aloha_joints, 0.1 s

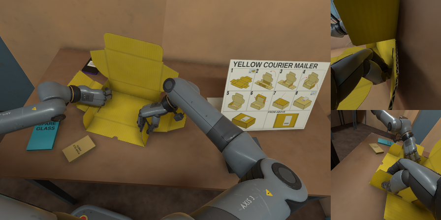R joints 47 56 -59 98 110 -68 -47, 467 -116 41, -32 0 -95, -3 100 1, 0, tips 17 41 123, 24 55 124, 6 54 125, -13 46 119. L joints 9 42 -41 109 27 -26 -57, 585 123 23, 82 5 -57, -3 100 5, 0, tips 16 -37 123, 24 -51 125, 6 -52 123, -13 -53 120. Torso joints 644. Base. Camera 128 -215 654, 60 8 -80, 27 -96 11
[0.160, 0.737, -0.707, 1.900, 0.465, -0.455, -1.001, 0.00, 0.016, -0.037, 0.123, 0.024, -0.051, 0.125, 0.006, -0.052, 0.123, -0.013, -0.053, 0.120, 0.821, 0.969, -1.024, 1.712, 1.913, -1.194, -0.829, 0.00, 0.017, 0.041, 0.123, 0.024, 0.055, 0.124, 0.006, 0.054, 0.125, -0.013, 0.046, 0.119, 0.644, 0.000, 0.000, 0.000]

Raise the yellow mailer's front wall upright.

[0.164, 0.735, -0.709, 1.890, 0.466, -0.455, -1.003, 0.00, 0.017, -0.053, 0.117, 0.023, -0.040, 0.120, 0.006, -0.051, 0.123, -0.013, -0.053, 0.120, 0.821, 0.965, -1.025, 1.705, 1.914, -1.196, -0.832, 0.00, 0.019, 0.059, 0.115, 0.023, 0.042, 0.119, 0.006, 0.046, 0.121, -0.013, 0.047, 0.120, 0.644, 0.000, 0.000, 0.000]
